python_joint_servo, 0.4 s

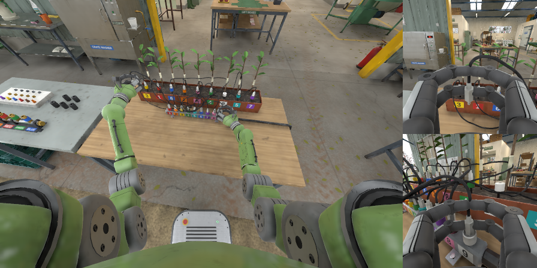R joints 6 14 15 52 116 -40 -7, 753 -128 890, 89 46 1, 46 -89 -2, 0, tips 19 -6 129, 18 6 130, -18 10 128, -18 -13 128. L joints 23 3 47 62 64 -37 49, 758 364 1107, 100 -5 3, -5 -100 -2, 0, tips 19 6 129, 18 -5 130, -18 -12 130, -18 10 127. Torso joints 684. Base. Head 0 55. Camera 108 1 1519, 57 0 -82, 0 -100 0
right.servo_j([0.100, 0.247, 0.257, 0.900, 2.020, -0.695, -0.122])
right.gripper.move(0.000)
right.move_thumb(0.019, -0.006, 0.129)
right.move_index(0.018, 0.006, 0.130)
right.move_middle(-0.018, 0.010, 0.128)
right.move_ring(-0.018, -0.013, 0.128)
left.servo_j([0.398, 0.060, 0.813, 1.080, 1.117, -0.646, 0.863])
left.gripper.move(0.000)
left.move_thumb(0.019, 0.006, 0.129)
left.move_index(0.018, -0.005, 0.130)
left.move_middle(-0.018, -0.012, 0.130)
left.move_ring(-0.018, 0.010, 0.127)
torso.move(0.684)
base.move(0.000, 0.000, 0.000)
head.move(0.001, 0.958)

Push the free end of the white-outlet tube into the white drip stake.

right.servo_j([0.102, 0.249, 0.250, 0.900, 2.031, -0.699, -0.133])
right.move_thumb(0.018, 0.007, 0.117)
right.move_index(0.018, -0.018, 0.109)
right.move_middle(-0.018, -0.012, 0.112)
right.move_ring(-0.018, 0.011, 0.112)
left.servo_j([0.398, 0.056, 0.813, 1.085, 1.119, -0.646, 0.862])
left.move_thumb(0.018, -0.018, 0.108)
left.move_index(0.018, 0.030, 0.094)
left.move_middle(-0.018, 0.023, 0.097)
left.move_ring(-0.018, -0.022, 0.100)
